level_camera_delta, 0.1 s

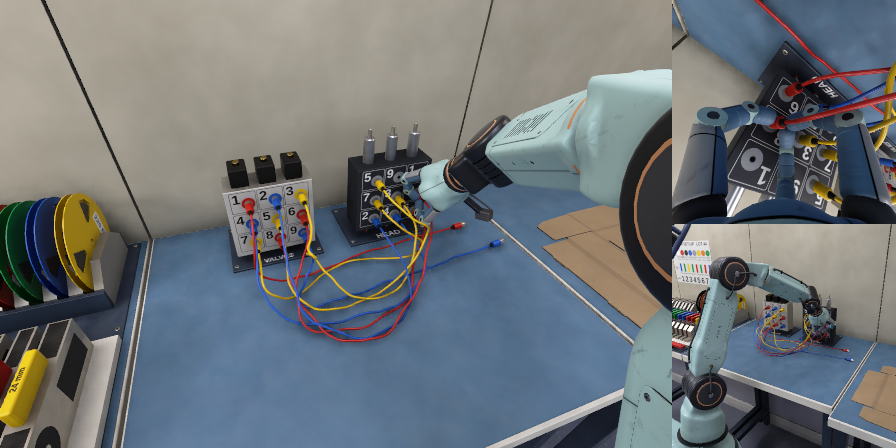R 171 390 580, -22 74 64, -90 9 -42, 10, tips 0 -18 134, 9 6 129, -6 7 130. Base. Head -18 38. Camera 488, 0 62 79, 100 0 0

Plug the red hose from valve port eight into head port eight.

R499499500500500500519t500497499i512506504m485505503 B500500500
